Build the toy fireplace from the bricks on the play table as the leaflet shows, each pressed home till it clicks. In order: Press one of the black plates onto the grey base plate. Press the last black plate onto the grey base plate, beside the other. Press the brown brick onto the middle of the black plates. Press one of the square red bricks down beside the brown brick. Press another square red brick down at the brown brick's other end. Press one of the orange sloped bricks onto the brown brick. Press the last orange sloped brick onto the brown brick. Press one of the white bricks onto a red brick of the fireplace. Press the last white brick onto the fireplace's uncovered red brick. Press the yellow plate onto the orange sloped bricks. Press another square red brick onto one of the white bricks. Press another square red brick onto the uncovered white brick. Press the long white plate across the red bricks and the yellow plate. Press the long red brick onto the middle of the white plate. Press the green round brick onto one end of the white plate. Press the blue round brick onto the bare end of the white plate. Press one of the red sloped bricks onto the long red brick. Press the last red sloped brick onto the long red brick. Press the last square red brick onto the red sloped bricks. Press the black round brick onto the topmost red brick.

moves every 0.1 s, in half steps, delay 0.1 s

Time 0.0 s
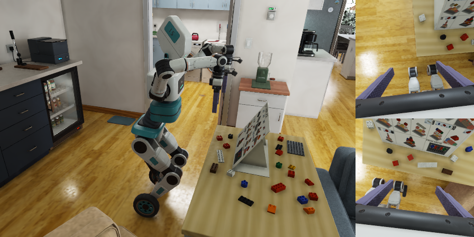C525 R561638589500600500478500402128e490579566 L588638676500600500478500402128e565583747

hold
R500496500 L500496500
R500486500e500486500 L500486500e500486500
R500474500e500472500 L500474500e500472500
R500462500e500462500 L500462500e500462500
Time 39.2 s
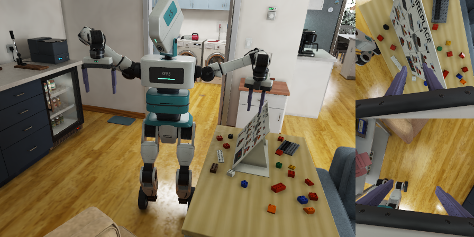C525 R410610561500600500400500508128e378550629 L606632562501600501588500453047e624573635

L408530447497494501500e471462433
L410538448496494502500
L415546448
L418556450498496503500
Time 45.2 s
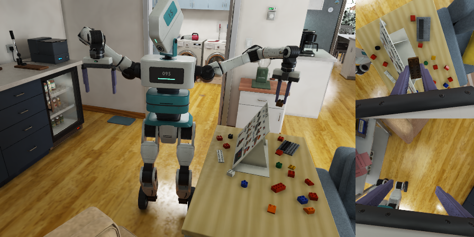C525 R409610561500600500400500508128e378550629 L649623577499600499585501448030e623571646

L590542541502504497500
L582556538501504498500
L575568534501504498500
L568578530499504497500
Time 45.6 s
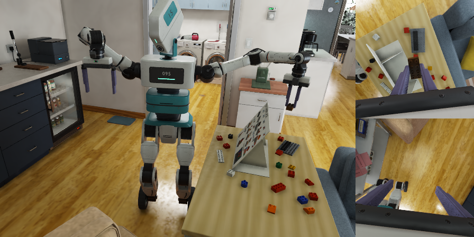C525 R409610561500600500400500508128e378550629 L670635587499600500583501445030e625577646

L557586525499504497500
L546592521501504498500
L539598517501504498500
L531602514501504498500
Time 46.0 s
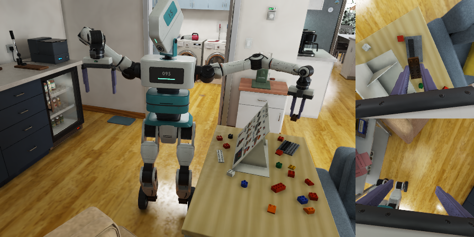C525 R409610561500600500400500508128e378550629 L679653591499600500582501442030e627583645

L522602511501504498500
L516604508499504497500
L513604506498504499500
L510600503500504500500
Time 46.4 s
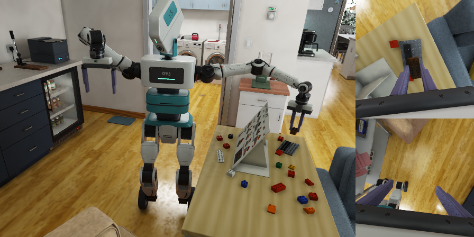C525 R409610561500600500400500508128e378550629 L684676594500600500580500440030e629589642

L506590501
L503570502501502498500
L503546502
L502522501
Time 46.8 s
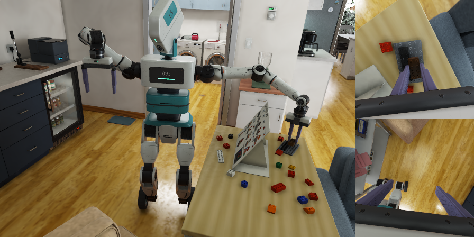C525 R410610561500600500400500508128e378550629 L685694594500600500578500438030e630597636

hold
L500500500
hold
L500502500
L500512500500502500500
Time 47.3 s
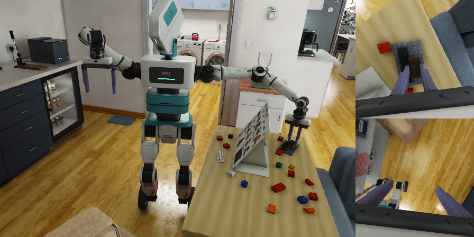C525 R409610561500600500400500508128e378550629 L685696594500600500578500438030e630599635

L500524500
L500522500
L500514500
hold
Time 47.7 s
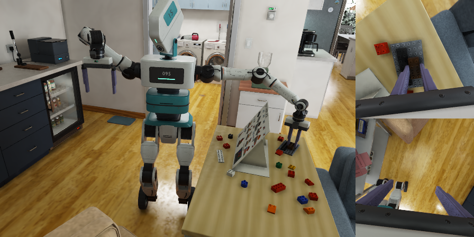C525 R409610561500600500400500508128e378550629 L685700594500600500578500437030e630601633

hold
hold
L500514500
L500526500
L500532500
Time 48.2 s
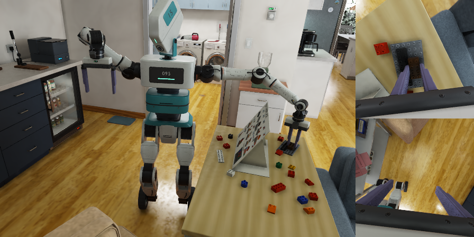C525 R409610561500600500400500508128e378550629 L685700594500600500578500437030e630601633

L500536500
hold
hold
L500516500
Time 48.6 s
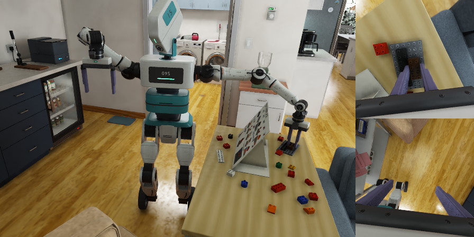C525 R409610561500600500400500508128e378550629 L686701594500600499578499438031e629602632

L500502500
L500500500
hold
hold
